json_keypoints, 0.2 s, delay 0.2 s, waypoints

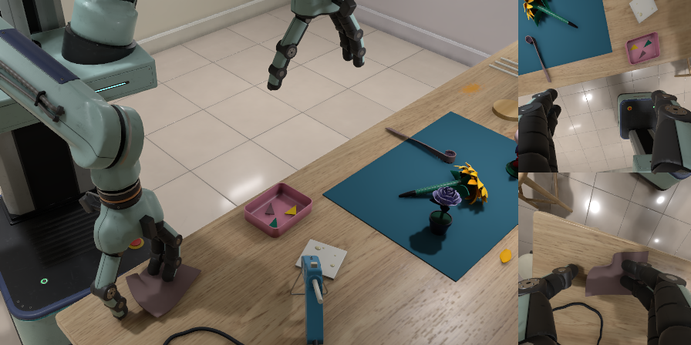R 761 -46 24, 8 4 -100, -40 91 0, 72, tips 0 -56 177, 15 38 177, -15 39 178. L 629 383 229, 0 0 -100, 0 -100 0, 152, tips 0 92 177, 15 -91 178, -15 -91 178. Camera 1375 -238 745, -65 43 -62, 55 84 1
{"right": {"points": [751.9, -50.6, 143.4, 779.7, -88.2, 23.7, 742.5, -4.0, 24.0], "thumb": [0.0, -56.4, 176.5], "index": [15.2, 37.7, 177.5], "middle": [-15.2, 38.6, 177.9]}, "left": {"points": [629.0, 383.2, 348.7, 628.9, 297.0, 228.7, 629.0, 469.3, 228.7], "thumb": [0.0, 92.0, 176.6], "index": [15.2, -90.6, 178.0], "middle": [-15.2, -90.6, 178.0]}}

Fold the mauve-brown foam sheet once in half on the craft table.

{"right": {"points": [751.6, -47.9, 154.4, 780.3, -86.7, 35.3, 743.0, -2.3, 34.5], "thumb": [0.0, -56.0, 176.6], "index": [15.2, 38.4, 177.6], "middle": [-15.2, 39.0, 177.9]}, "left": {"points": [629.4, 382.9, 348.6, 629.3, 296.7, 228.6, 629.4, 469.0, 228.6]}}
